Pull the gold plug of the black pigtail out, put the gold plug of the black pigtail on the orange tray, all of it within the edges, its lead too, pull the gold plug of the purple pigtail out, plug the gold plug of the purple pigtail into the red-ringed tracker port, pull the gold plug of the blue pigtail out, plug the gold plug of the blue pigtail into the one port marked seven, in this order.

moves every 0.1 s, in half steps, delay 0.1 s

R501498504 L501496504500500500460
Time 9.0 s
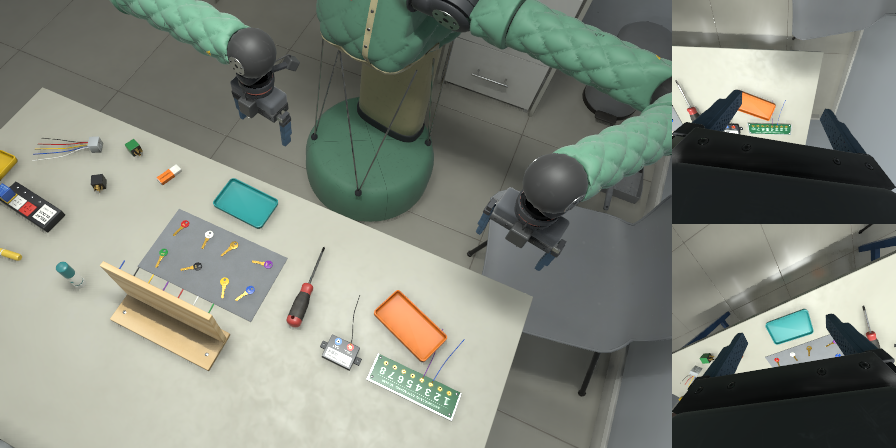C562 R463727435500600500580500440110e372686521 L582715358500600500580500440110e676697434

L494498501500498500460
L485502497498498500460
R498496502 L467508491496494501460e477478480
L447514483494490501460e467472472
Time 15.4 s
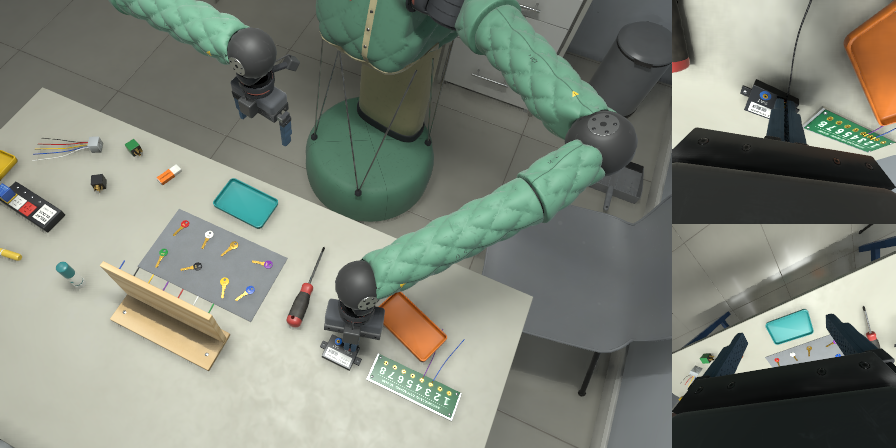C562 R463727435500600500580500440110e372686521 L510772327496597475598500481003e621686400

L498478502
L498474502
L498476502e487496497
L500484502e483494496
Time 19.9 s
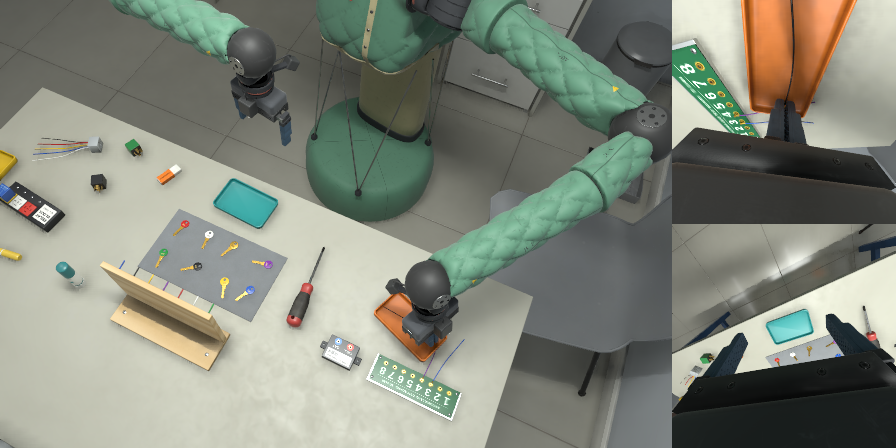C562 R463727435500600500580500440110e372686521 L553773330517597480577500563003e648695411

hold
hold
L501496504500500500510
L501496504500500500507
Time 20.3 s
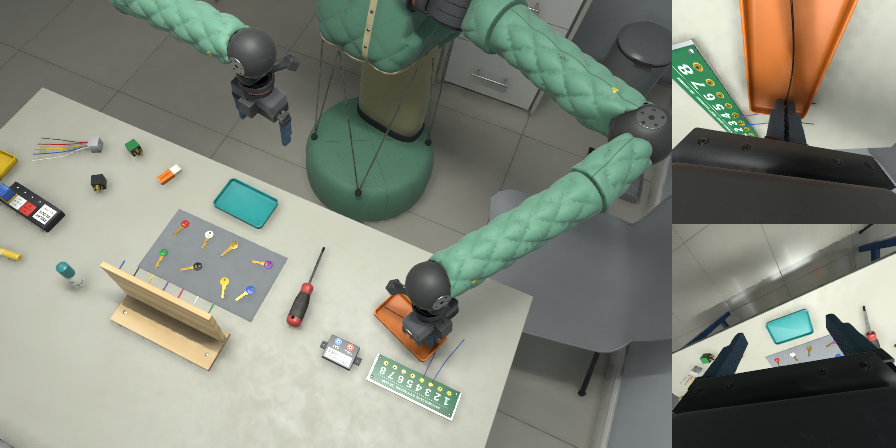C562 R463727435500600500580500440110e372686521 L553773330517597480577500563003e648695411

hold
L498496502
hold
hold
hold
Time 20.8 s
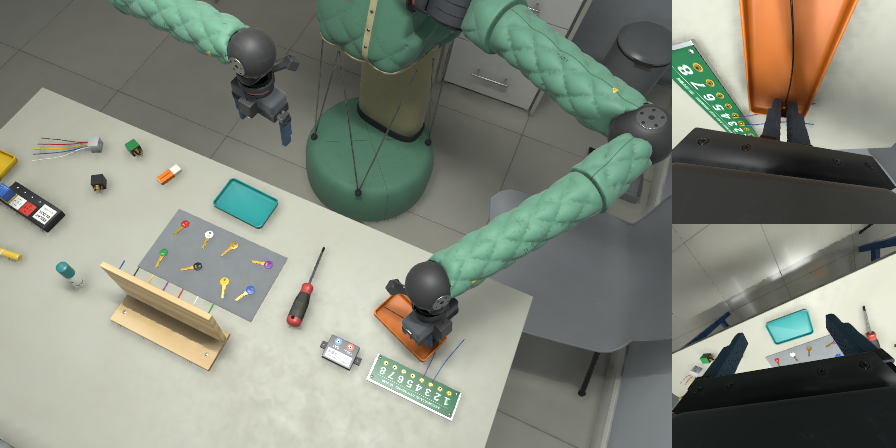C562 R463727435500600500580500440110e372686521 L553773330517597480577500563010e648695411

R505500495498496500460 L500484502
R514502487498492500460 L500472502
R527508472496484499460 L499454496500502500500
R536512456496478499460 L496448489500506500500
R547518441494472499460 L495460487500518500500
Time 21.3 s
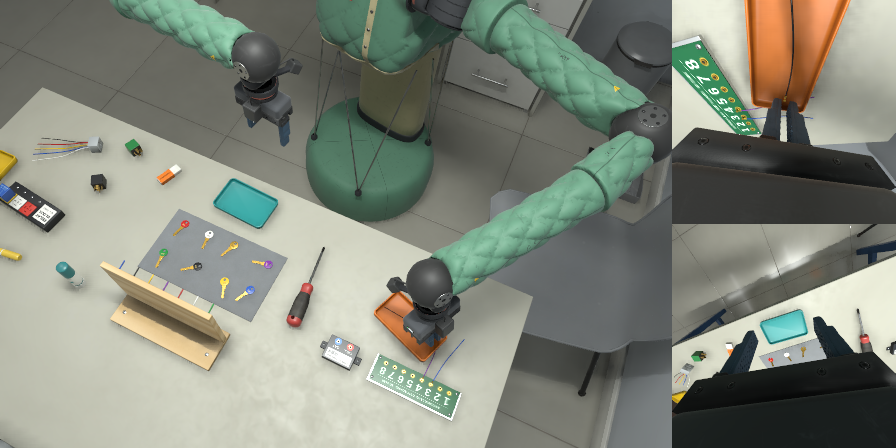C562 R466728431500600499584499445069e374687518 L553768330517597480578500563010e648694412

R553520433492466500460e550522436 L495480487500530500500
R557522431492464500500e556518435 L495490487498536500500
R557520431492466500500 L493490485498538500500
R559522430492464500500 L493490485500538500500
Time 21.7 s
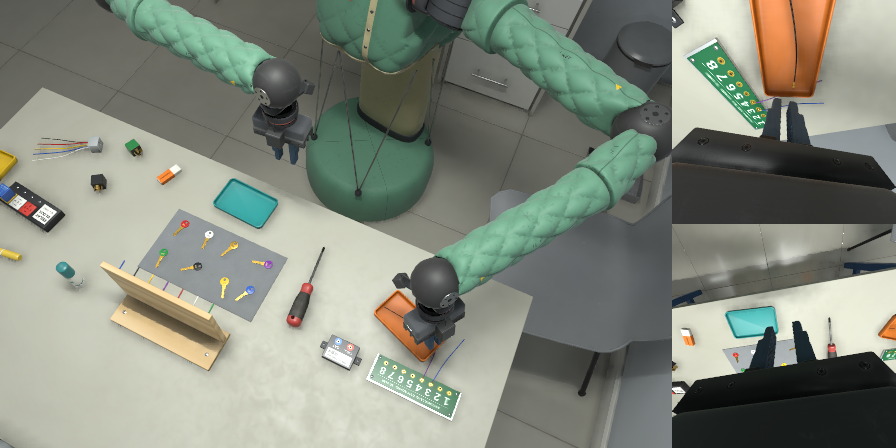C562 R479734415502600494595497469024e387691502 L552763326512597477590500544010e649694412

R559522430490464500500 L492494483500538500500e486494493
R559522430490464500500 L492496481500538500500
R557522431492464500500 L492494481498538500500
R558522428491464498500e566526447 L492496483498538500500
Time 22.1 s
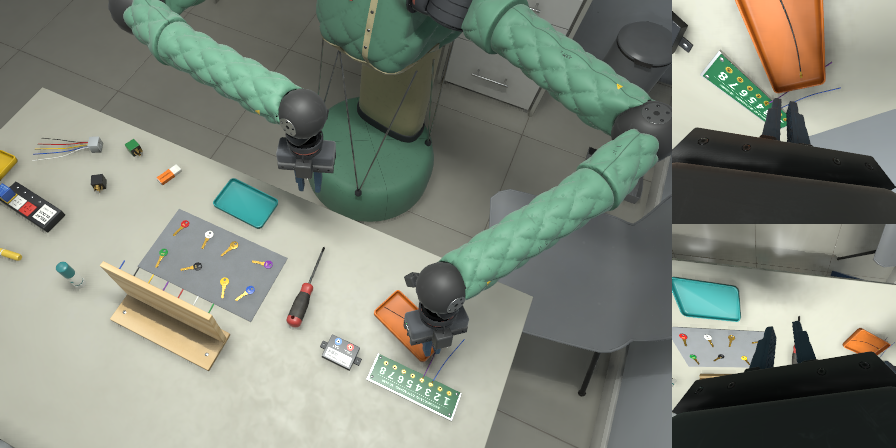C562 R490738402503599490600496492024e396694494 L551763322506597475598500520010e648693412

R558522428489464498500 L494496483500536500500
R559520430490464500500 L492494481500536500500
R561522430492464500500 L492494481500538500500
R557520431492464500500e580528452 L492496483500538500500
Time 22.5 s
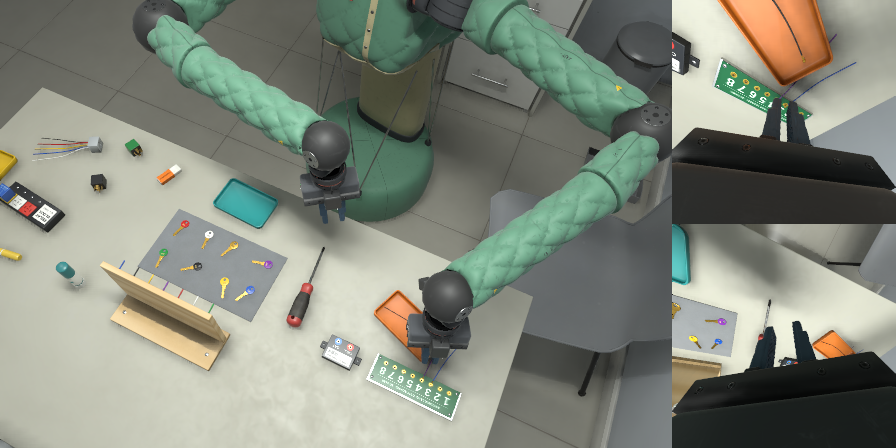C562 R504744384508599486597495522024e413700481 L549763317498597474599499489010e648694412

R557520433490464500500e581524456 L492496483498536500500
R559522430489464498500e585526457 L492496483498538500500
R559522430491464498500 L493496485500536500500
R555522433492464500500 L494496489500532500500
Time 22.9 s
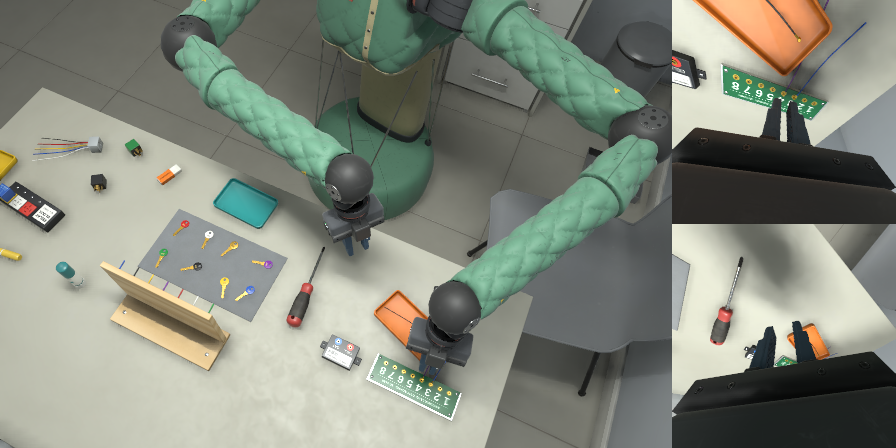C562 R515749371512598483590497544024e425703475 L548763313492597475594499466010e647695411

R553524440490466500500 L494502493500528500500e481498490
R541524454492472500500 L497512495500516500500
R528524467494480499500 L495518497
R517532476496490499500 L498520500
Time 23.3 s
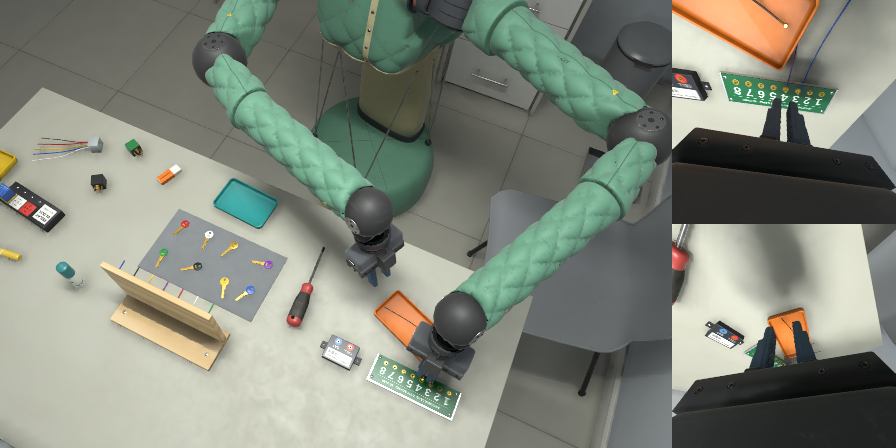C562 R527756357517597482575499566024e442709469 L547765310487597478585500448010e645695410

R515540483 L498512502
R509546492
R506546499
R502536502e527526492
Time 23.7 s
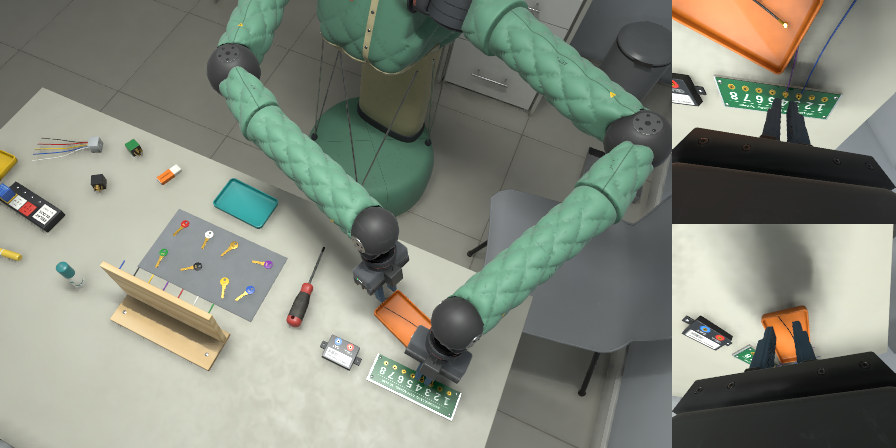C562 R530765353518597482573499568024e446715468 L547768310487597478586500448010e645696410

R502526502e525516495 L501496504
R500510502e523514495
hold
hold
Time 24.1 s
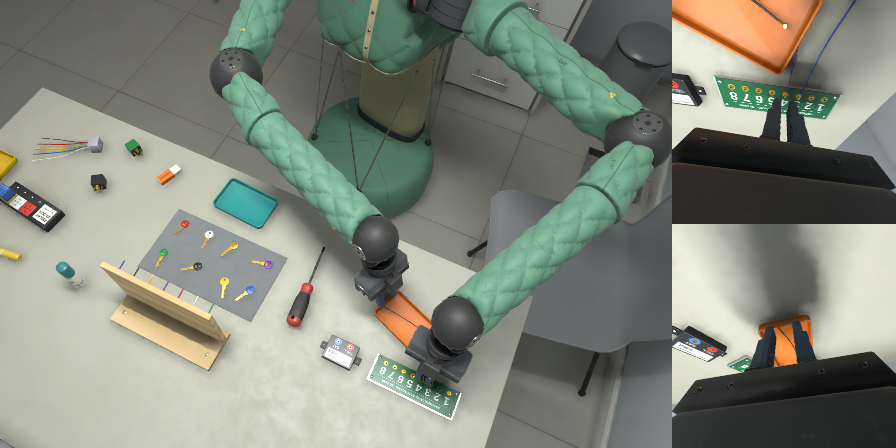C562 R530770353518597481573500568024e446716468 L547768310487597478586500448010e645696410

R498496502
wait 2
R499494504
R499492506
hold
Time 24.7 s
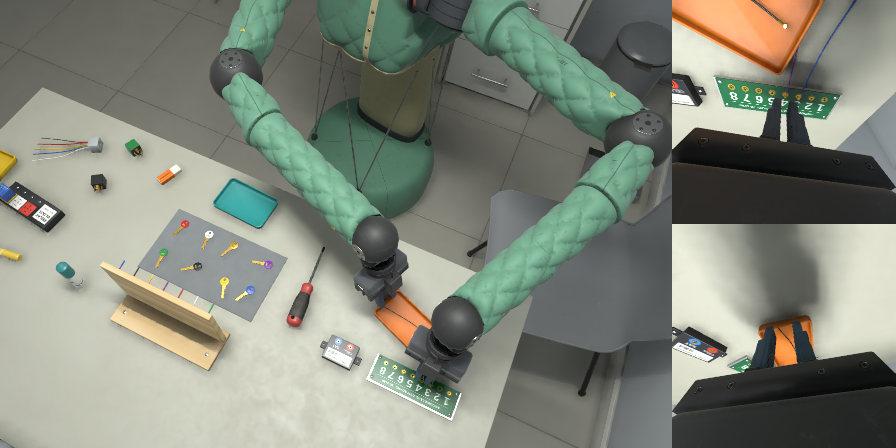C562 R530770353518597481573500568024e446716468 L547768310487597478586500448010e645696410

hold
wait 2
R499498504
R499500504
R499502504
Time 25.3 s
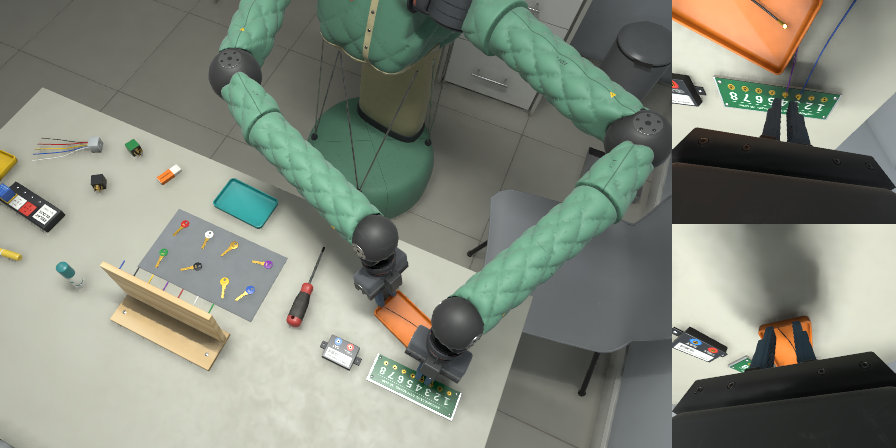C562 R530770354518597481573500568024e446716468 L547768310487597478586500448010e645696410

R499502504
R499502504
R499502504
R499502504
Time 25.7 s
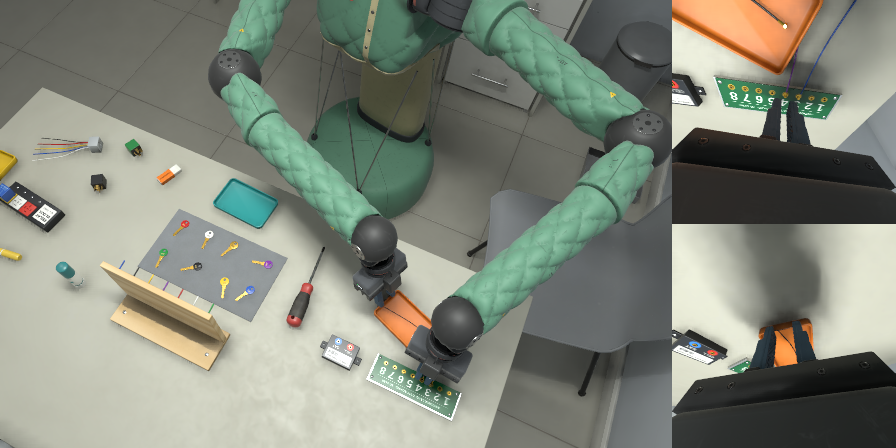C562 R530771354518597481573500568024e446717468 L547768310487597478586500448010e645696410

R499502504
R499502504
R499502504
R499502504
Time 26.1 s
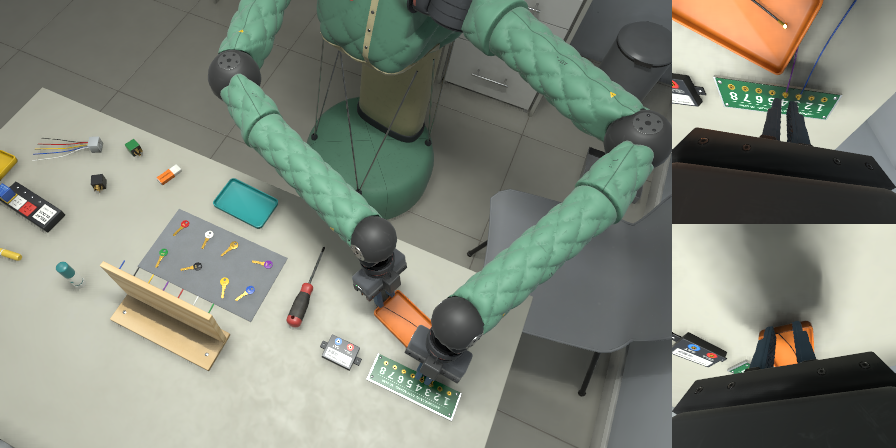C562 R529772354518597481573500568024e445718468 L547768310487597478586500448010e645696410

R499496504
hold
R500496502
hold
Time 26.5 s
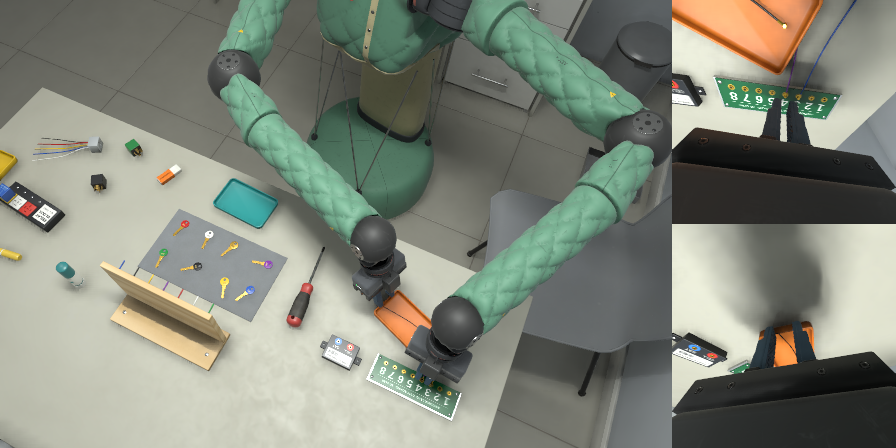C562 R529772354518597481573500568024e445718468 L547768310487597478586500448010e645696410

hold
hold
L500502502500496500500
R498498502 L500508502500494500500
L498512502500494500500
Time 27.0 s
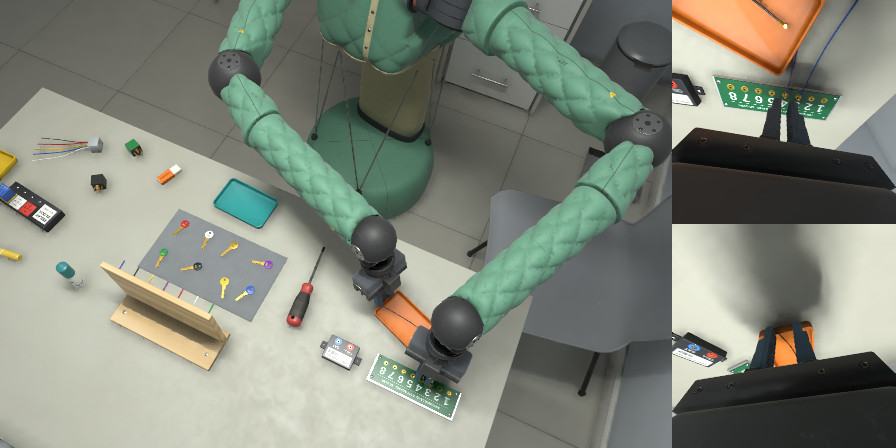C562 R529772354518597481573500568024e445718468 L547769310488597478587500450010e645696410

R501500504 L498514502500494500500
L500514502
L500512502
hold
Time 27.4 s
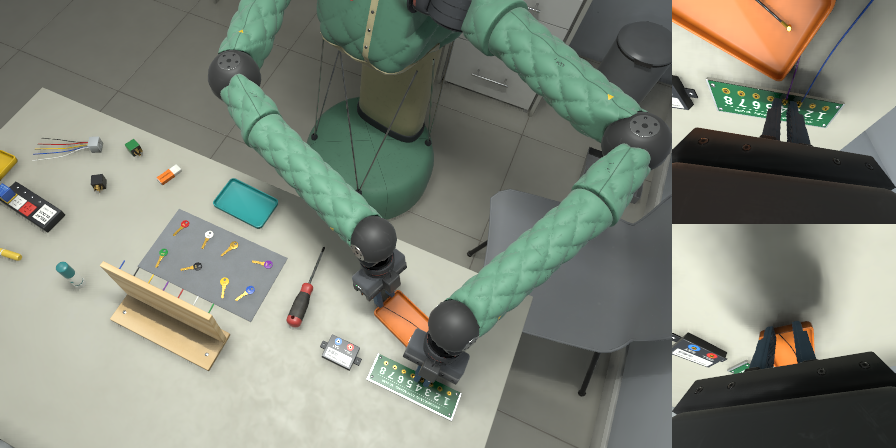C562 R529772354518597481573500568024e445718468 L547773310488597477588500453010e644697409

hold
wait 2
L500496502500500500490
hold
hold
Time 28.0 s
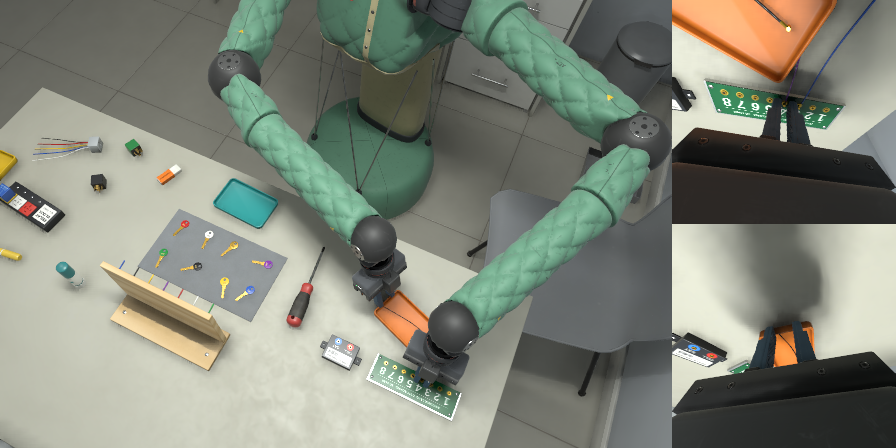C562 R529772354518597481573500568024e445718468 L547773310488597478588500453010e644697409

hold
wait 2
L499488504
L498482502
L498476500
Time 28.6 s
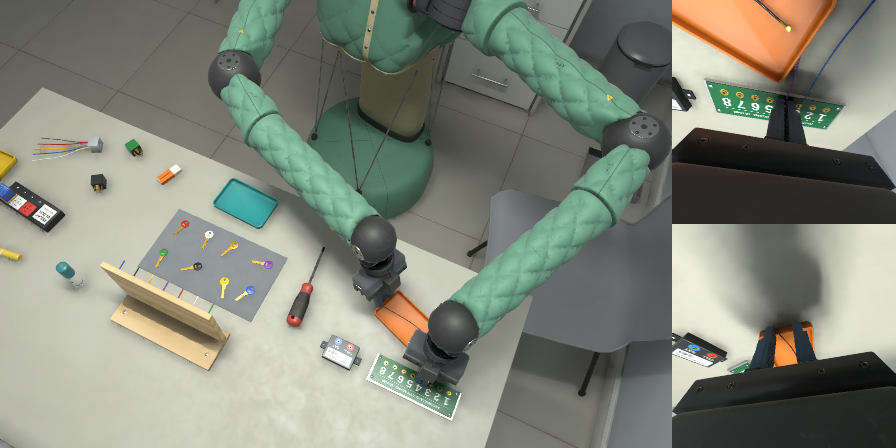C562 R529772354518597481573500568024e445718468 L547773310488597478588500453003e644697409

L497474497
L491480488
L487486478
L484490475e457494479
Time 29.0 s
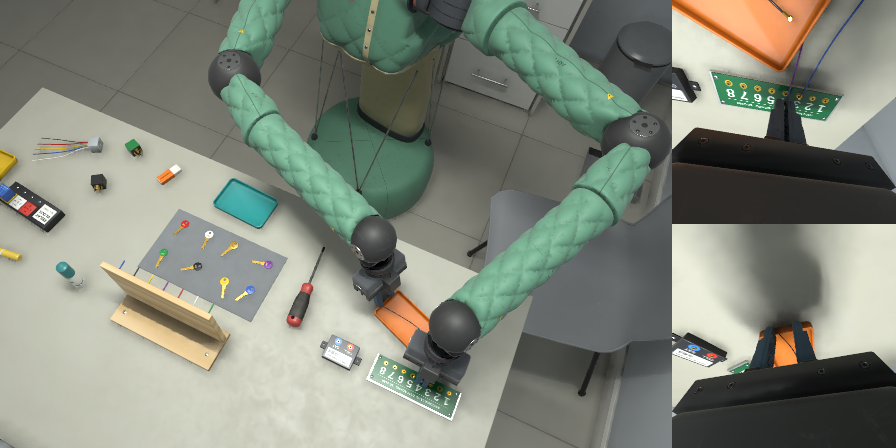C562 R529772354518597481573500568024e445718468 L546769308488597478588500453003e643696408

L484490473e455492479
L484488475
L486488474498500500500
L486488474
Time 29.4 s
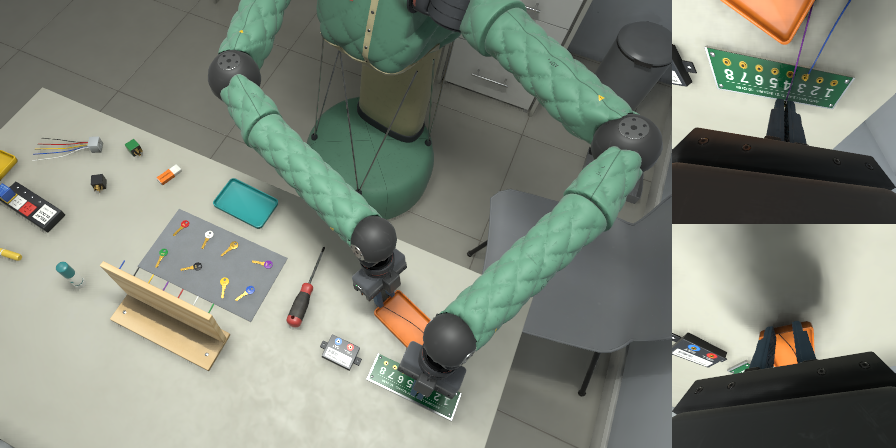C562 R529772354518597481573500568024e445718468 L543768302488597478588500453003e637694406

L484486475
L485476479
L490470484
L496470493
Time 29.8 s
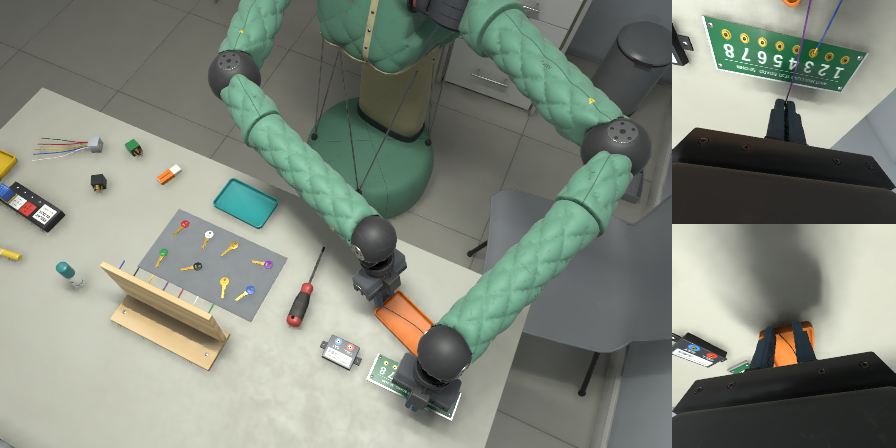C562 R529772354518597481573500568024e445718468 L540765296488597477588500453003e631693403

L498474498
L498482500
hold
hold
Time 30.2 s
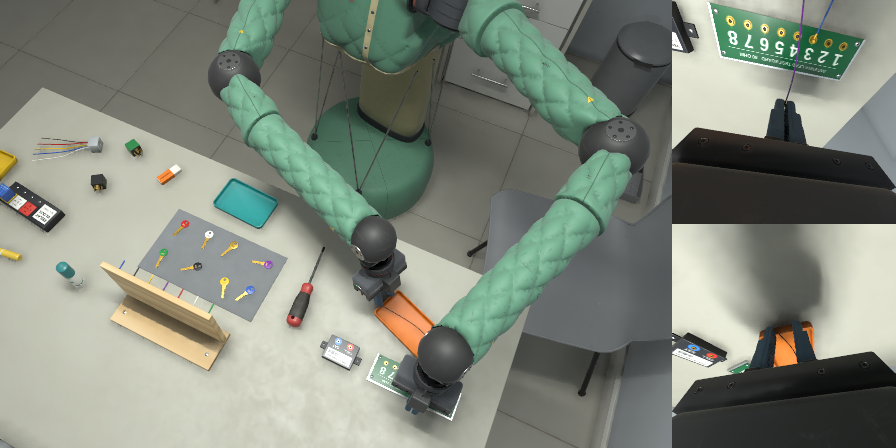C562 R529772354518597481573500568024e445718468 L539761295488597477588500452003e630692402

hold
R497490505 L501484504
R495480507 L499472504e480494492
R488462519 L494454511e480488492
R478448531 L483442524500498498500e483486496
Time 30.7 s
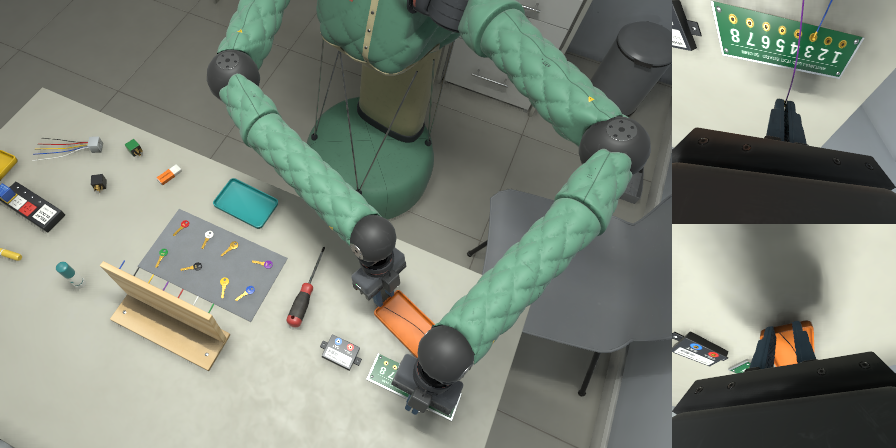C562 R529771354518597481573500568024e444717468 L539759295488597477588500453003e630691403

R462444551 L461456547500494498500e483488496
R453452569 L439480568500492500500e478494490
R445456579 L429494580502490500500e476494491
R447458579 L431496580502490500500e474492491
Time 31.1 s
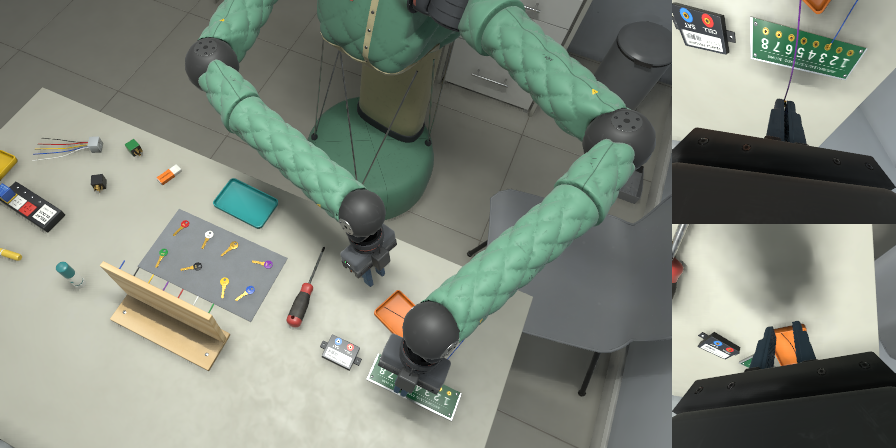C562 R521760366518596481573500568024e426711474 L529751305490597476590499457003e629687403

R445458579 L433500578502490500500e471496490
R446458581 L438504573500490500500e469496488
R446456581 L449510560500492500500e469498488
R447458579 L463516547502494500500e471506488
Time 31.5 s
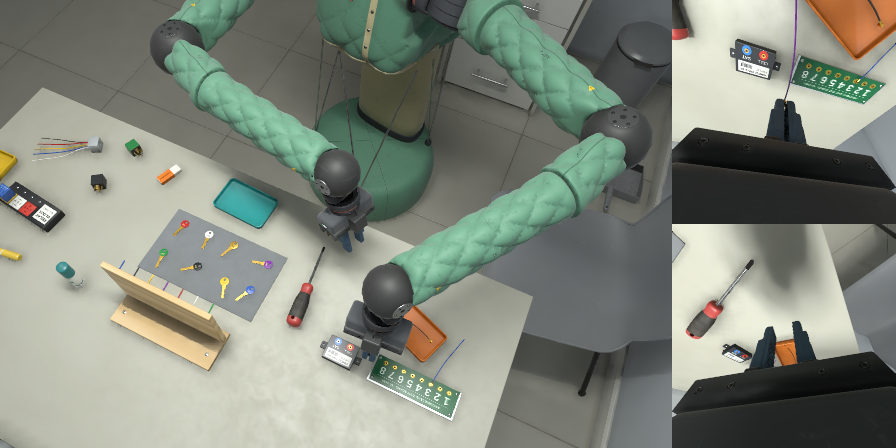C562 R511753380518596481573500568024e412708481 L517752319491597476593499463003e627685403

R447458579 L476524532e475510489
R447458579 L484530522
R445458579 L490538512
R447460579e443492549 L495538507
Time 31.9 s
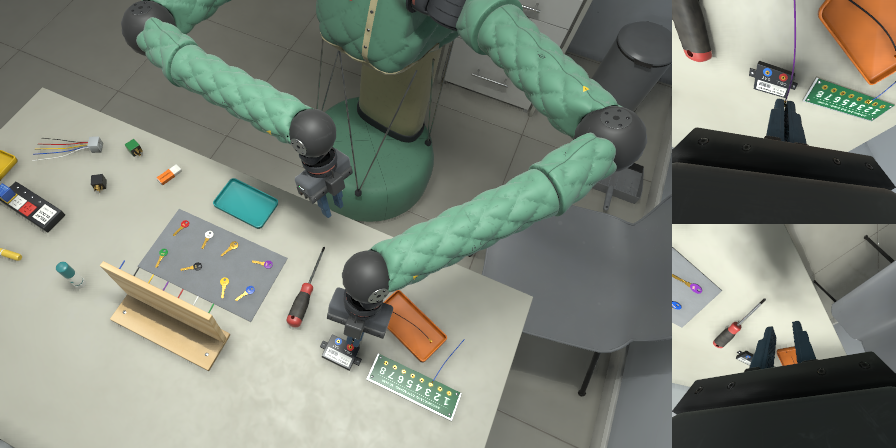C562 R498743399518596481573500568024e393704495 L510758326492597477594499465003e624686401

R451462570e450490545 L499534504
R461468557e463490537 L500528502
R474478540 L500520502
R483486526 L500514502
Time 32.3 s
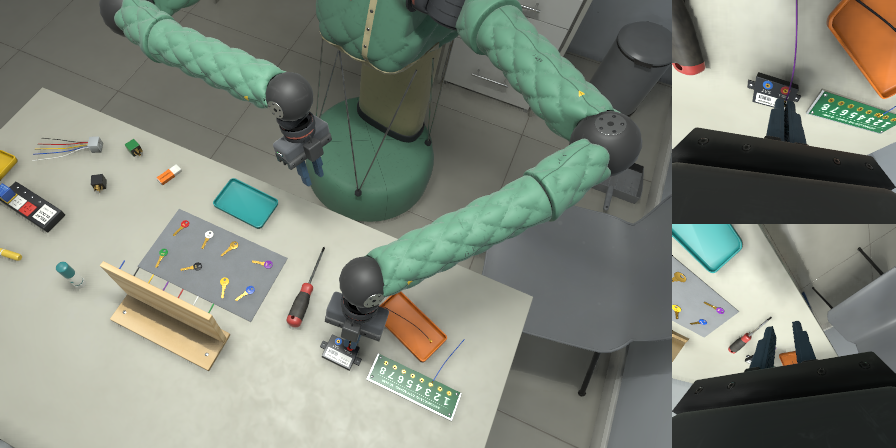C562 R488736412518596481573500568024e383700504 L510766327492597477594499465003e624688401

R493492514 L500508502
L500508502
L501504504
hold
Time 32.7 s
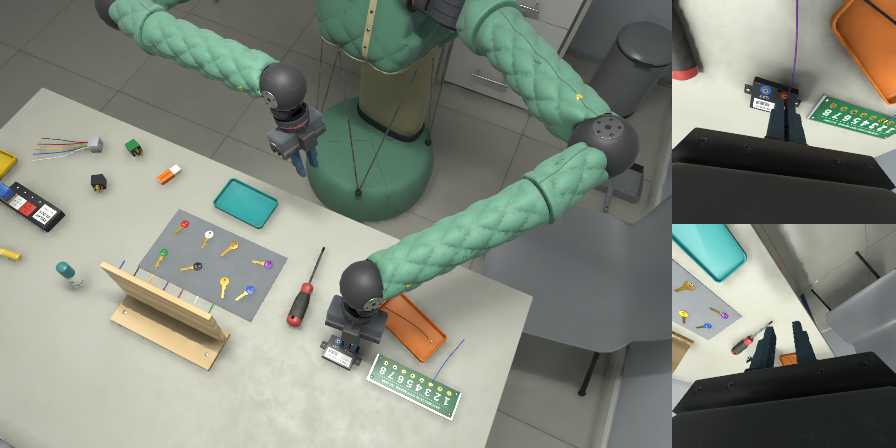C562 R487735414518597481573500568024e382700505 L510768326492597477594499465003e623689400

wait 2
L498496502
hold
R498496502 L498498502
L500502502
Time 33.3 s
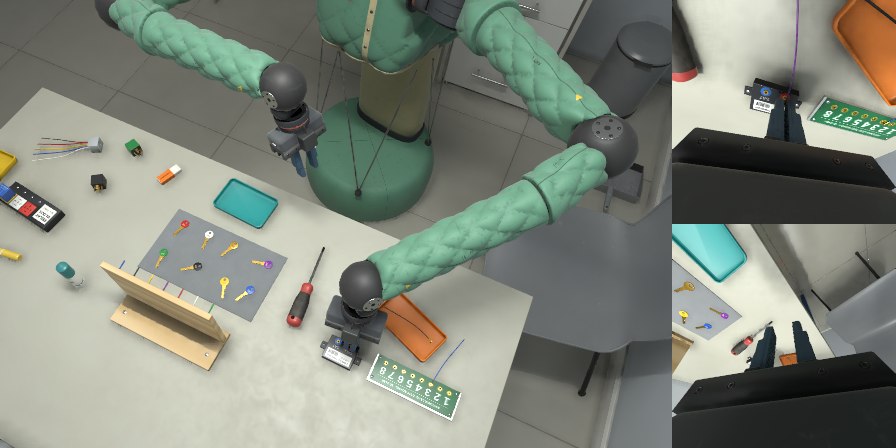C562 R487735414518597481573500568024e382700505 L510769327492597477594499465003e623689400

L501504504
L501504504
L500502502
L500504502
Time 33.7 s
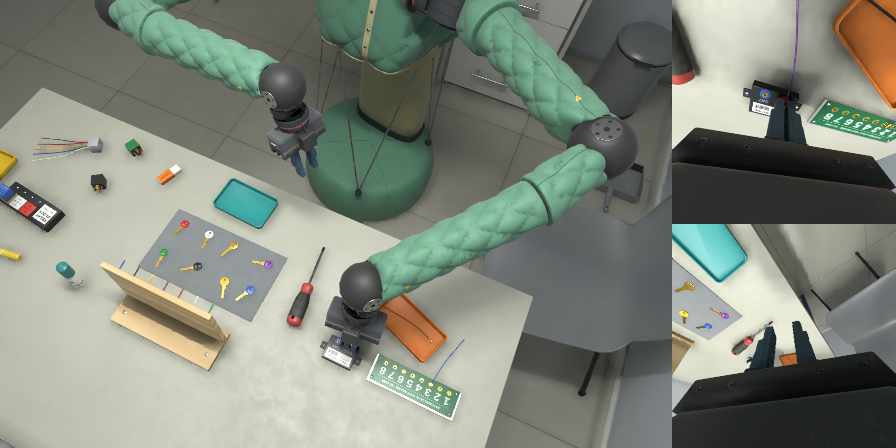C562 R487735414518597481573500568024e382700506 L510770327492597476594499465003e623690400

L500504502
L500504502
R500498502 L500506502
L500506502
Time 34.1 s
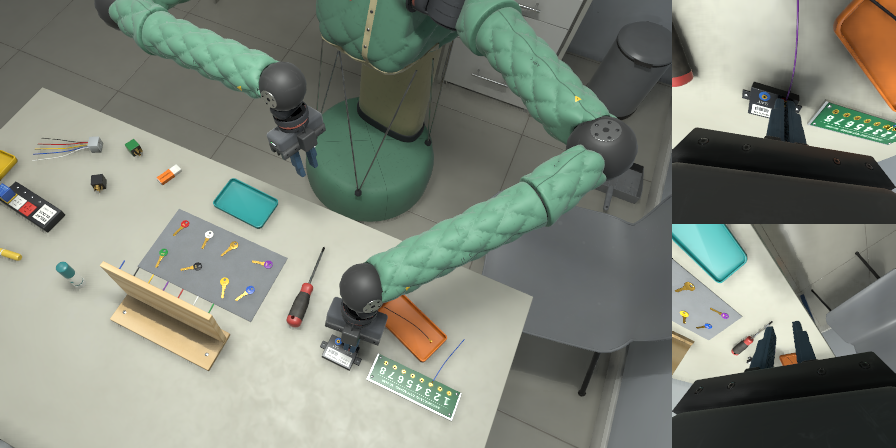C562 R487735414518597481573500568024e382700506 L510771327492597477594499465003e623690400

hold
hold
L500500502
L500496502e485498495
hold
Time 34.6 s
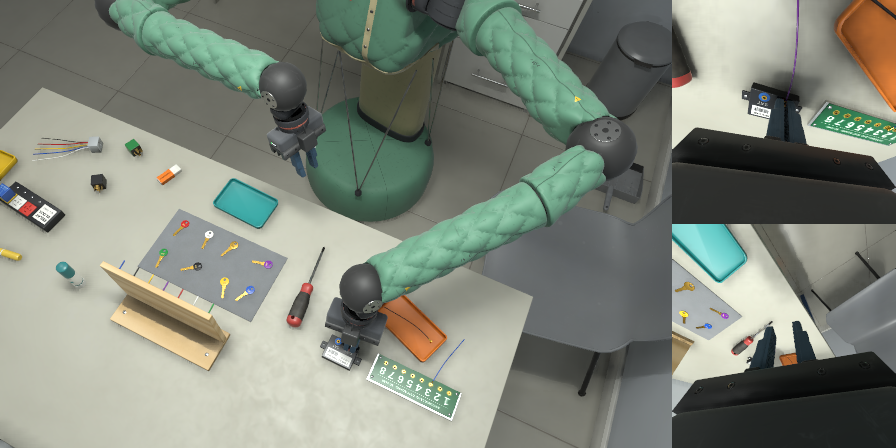C562 R487735414518597481573500568024e382700505 L510772327492597477594499465003e623690400

L500494502498500500500
hold
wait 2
L500494502500500500510
L500494502500500500507
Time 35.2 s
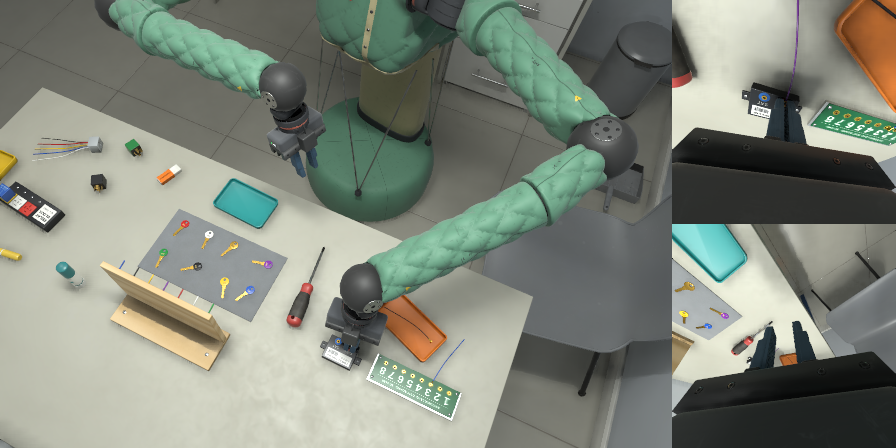C562 R487735414518597481573500568024e382700505 L510772327492597476594500465003e623690400

hold
L499496504
hold
hold
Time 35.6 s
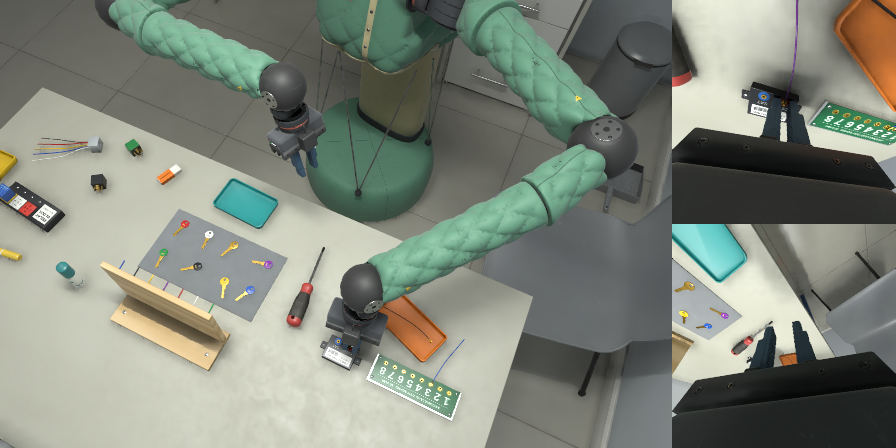C562 R487735414518597481573500568024e382700505 L510772326492597476594500465010e623690400

hold
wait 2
L500486502
L502472502
L514456497500502500500
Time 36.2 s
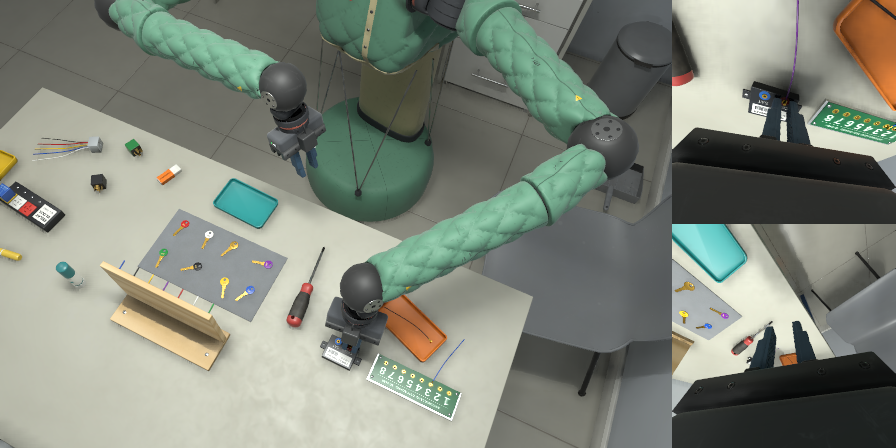C562 R487735414518597481573500568024e382700505 L510769326492597476594500465010e624689401

L529450490500506500500
L557464478500512500500e524502509
L582482464500516500500e540514514
L593494458498518500500e542518516
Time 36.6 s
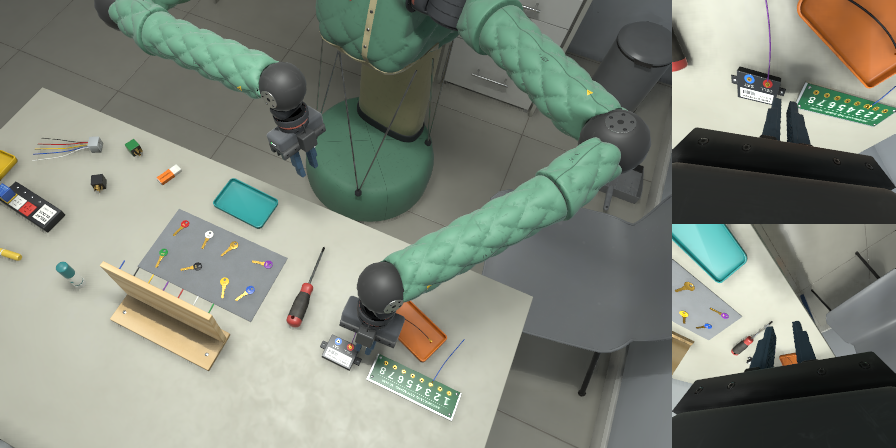C562 R487735414518597481573500568024e382700505 L521762322490597477591500458010e632689404

R500498502 L597498457498520500500
L594496460500520500500
L594496460500518500500
L581500466500516500500e520518508
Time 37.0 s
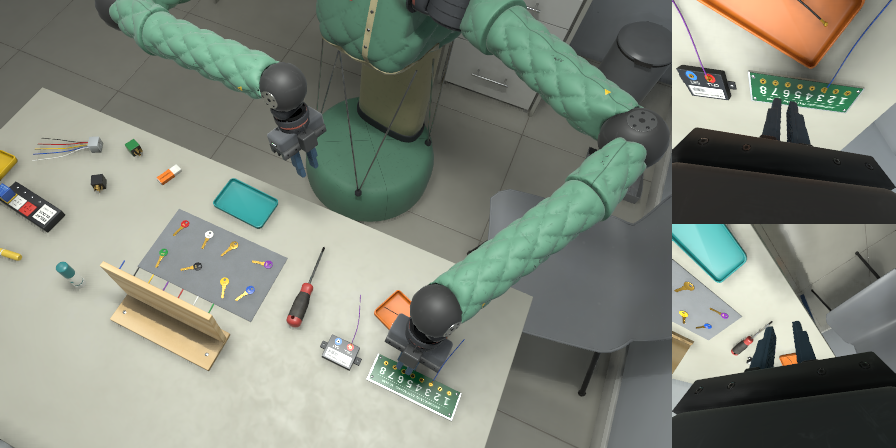C562 R487735414518597481573500568024e382700506 L539763313486597479584500446010e641693408

R499496504 L566506474498514498500e511508506
L539512483498508498500
L513520495
L500518502
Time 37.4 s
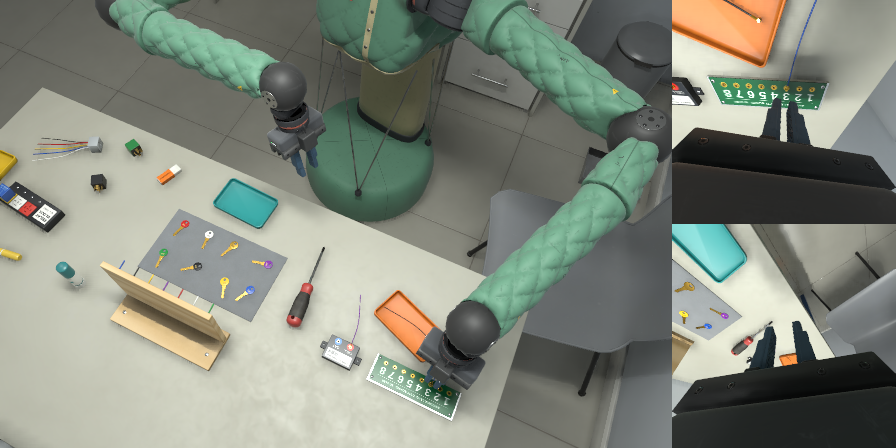C562 R487735414518597481573500568024e382700506 L551766308485597479580500440010e647696411

L501512504500500500500
L501502504
hold
hold
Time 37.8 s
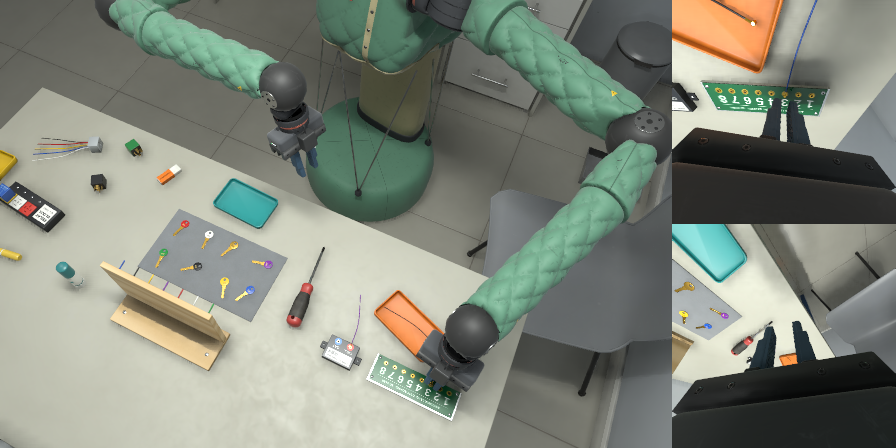C562 R487735414518597481573500568024e382700506 L551768308485597479580500440010e647696411

hold
R500498502
hold
L500502502500496500500
L500508502500494500500
L501512504500494500500
L501512504
